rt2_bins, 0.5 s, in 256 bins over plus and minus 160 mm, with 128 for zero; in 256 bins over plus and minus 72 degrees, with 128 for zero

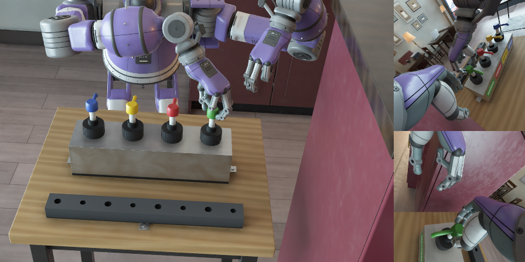R 519 164 1018, 0 2 -100, 71 71 1, 31, tips 15 23 124, 24 68 125, 6 69 125, -10 43 56. L 464 281 1065, 0 0 -100, -77 63 0, 46, tips 15 -16 124, 24 -77 125, 6 -78 126, -10 -40 66. Base. Camera 1550 -22 1789, -77 11 -63, 10 99 5

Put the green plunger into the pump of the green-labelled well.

0 136 86 172 128 128 128 134 128 126 128 128 132 128 128 131 128 128 127 134 128 128 128 128 128 128 134 128 128 128 128 128 128 128 128 128 128 128 128 128 128 128
